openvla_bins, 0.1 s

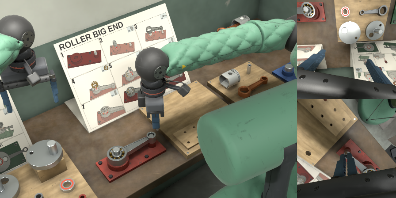R 21 69 1129, 6 76 65, 3 65 -76, 6. L -308 8 1030, 0 76 65, -94 22 -25, 110. Camera 1743, -5 -76 -65

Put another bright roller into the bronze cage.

111 133 121 128 125 126 0 129 128 127 128 128 128 255
